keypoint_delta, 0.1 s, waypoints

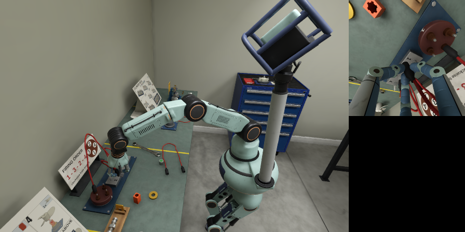R -265 729 692, -16 97 18, -98 -19 10, 13, tips 0 -13 144, 14 8 145, -14 3 144. Base. Camera 857, 1 50 87, 100 -2 0

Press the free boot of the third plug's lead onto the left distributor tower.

R478504433428486492457481494t500511494i478491487m521495488 B499500500
